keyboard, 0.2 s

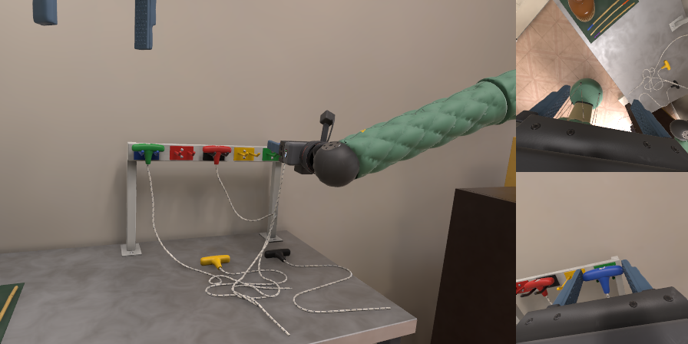R 74 75 875, -40 -6 91, 91 0 40, 69. L -169 -77 393, 0 100 0, 45 0 90, 110. Camera 1172, 1 16 99, 100 -7 0

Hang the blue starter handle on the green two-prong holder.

R> a9 f3 w23 x10 L> w1
